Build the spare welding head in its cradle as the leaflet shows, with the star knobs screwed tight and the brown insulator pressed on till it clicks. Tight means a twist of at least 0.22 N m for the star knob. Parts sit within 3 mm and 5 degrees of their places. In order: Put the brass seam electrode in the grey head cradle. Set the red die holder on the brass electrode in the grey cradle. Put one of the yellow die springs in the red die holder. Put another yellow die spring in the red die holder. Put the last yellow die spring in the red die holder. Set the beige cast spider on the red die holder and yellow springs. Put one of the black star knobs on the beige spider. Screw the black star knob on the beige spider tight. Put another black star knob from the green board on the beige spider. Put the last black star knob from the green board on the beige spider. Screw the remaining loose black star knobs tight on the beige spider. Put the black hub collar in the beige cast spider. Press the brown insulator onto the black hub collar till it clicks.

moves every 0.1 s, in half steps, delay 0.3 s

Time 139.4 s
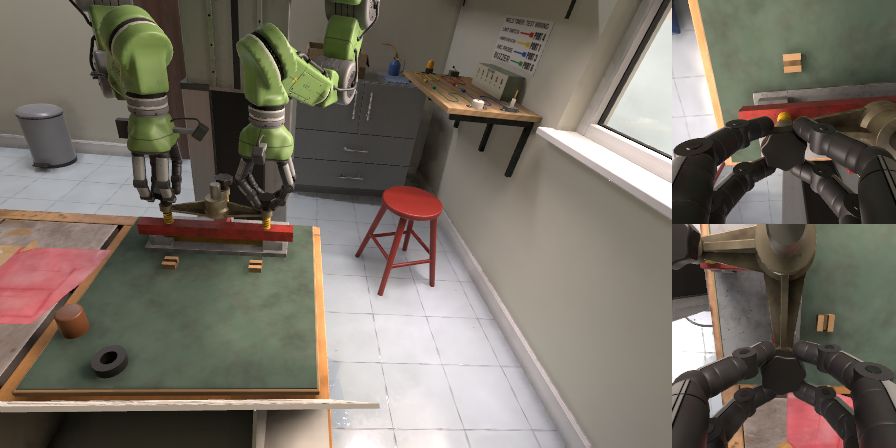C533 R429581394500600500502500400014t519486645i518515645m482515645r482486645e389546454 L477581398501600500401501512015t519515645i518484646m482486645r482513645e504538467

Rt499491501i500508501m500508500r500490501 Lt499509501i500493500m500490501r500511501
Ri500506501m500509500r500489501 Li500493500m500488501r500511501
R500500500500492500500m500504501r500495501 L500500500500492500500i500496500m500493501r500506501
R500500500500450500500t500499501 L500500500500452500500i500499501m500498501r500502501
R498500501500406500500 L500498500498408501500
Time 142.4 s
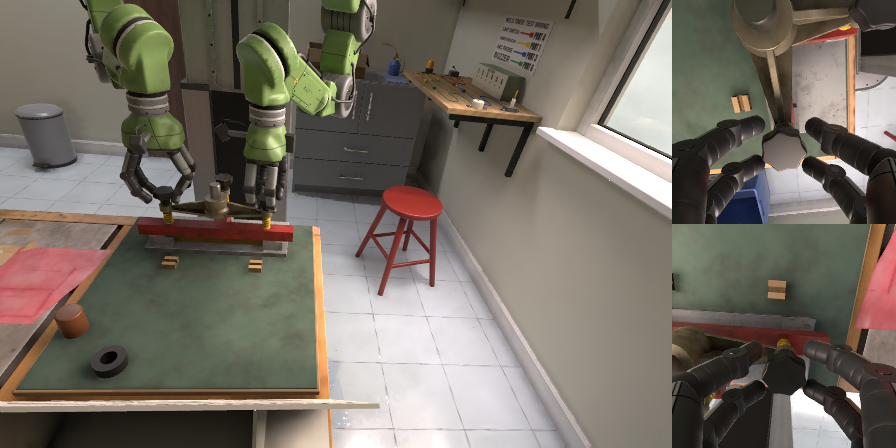C533 R429581394500600499404500472027t519479647i518522646m482522647r482477646e387537456 L477581398500600499499501600028t518522646i518478647m482478647r482523646e503545465

Rt500514494i500481491m500480491r500518492 L501500502500500500500t500488494i500521491m500521491r500481491
Rt499515493i500478489m500478489r500520490 Lt500487494i500523490m500522490r500479490
Rt499517492i500475488m500475488r500523489 Lt500489495i500520491r500481491
R503496500500508500500t499519490i500473485m500473485r500525486 L501498502500510500500t500489495i500521490m500523489r500479490
R503496500500548500500r500525487 L501498502500550500500t500487494i500523489m500524488r500477489
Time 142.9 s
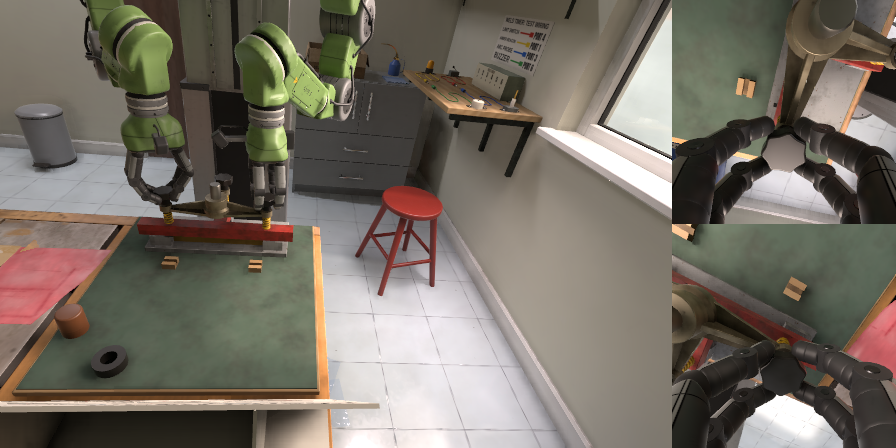C533 R429581394500600500417500445012t519486645i518514645m482514645r482486645e387537456 L477581397501600499469501595012t519514646i518485646m482484646r482515646e503547464

R503496500499592498500m500474486 L500498503500592500500t499488494m500523489e505478509
R503496500499614498500 L500498503500612500500t499489495i500521490
R503496500500620500500 L501498502500618500500m500522490r500478490
R502496499500618500500i500472484m500473485 L502498503500618500500i500520491
R502496499499618498500 L501498502500616500500
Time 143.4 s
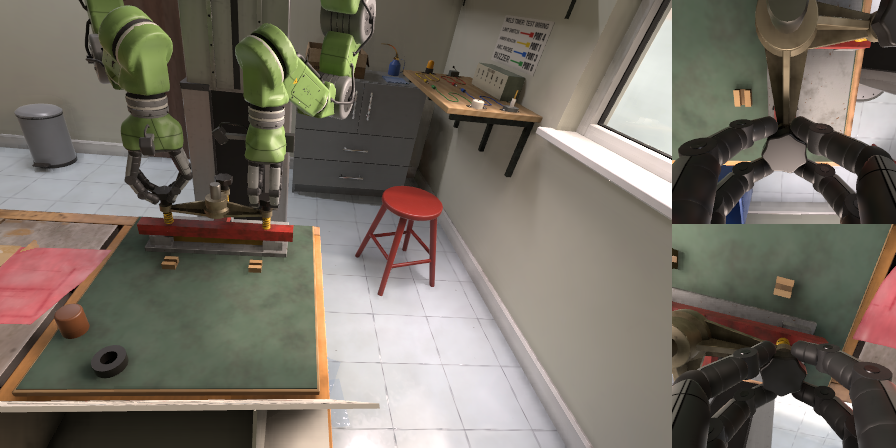C533 R429582394500600500403500477011t519487645i518514645m482513645r482487644e387539456 L476582397500600499505501600009t519512645i518487645m482486646r482515646e504545465

R502496499499618498500e504512495 L501498502500616500500e500490503
R502496499500618500500e502500496 L503498500499616498500e500502500
R502496499500620500500e502498496 L503498500499616498500t499490496i500519491m500521490r500479490
R502496499500620500500e502502499 L502498499500618500500e501490502
R500496497500618500500e502500499 L502498499502618499500e499498498
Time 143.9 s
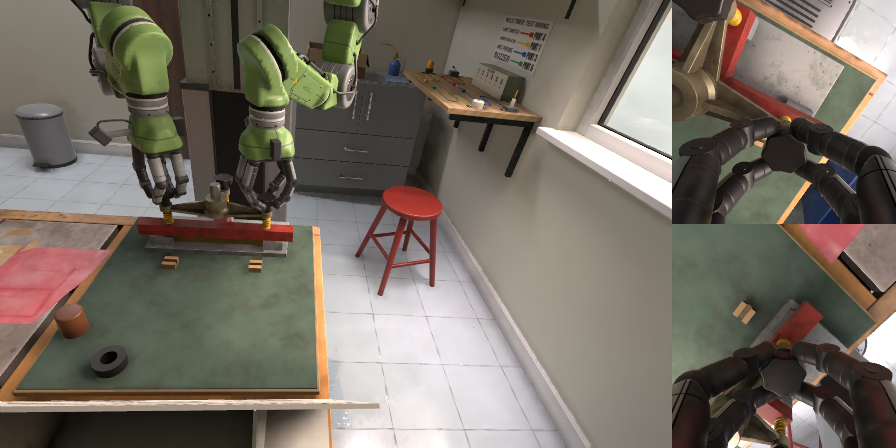C533 R429582394500600499436501577011t519487645i518514645m482513645r482487644e388545455 L476582398500600499592501540008t519512645i518487645m482486646r482515646e504540467

R500496497500618500500e500498500 L502498499499616498500t499491496m500520491r500480491e499502496
R499496498499616498500e500496500 L500498500499614498500i500518492r500481491e500504500
R500496500499616498500e500498500 L500498500500616500500e502504499
R499496498500618500500e500498500 L500498500500616500500e499504498
R499496498500618500500e502498499 L500498500499616498500e500504500
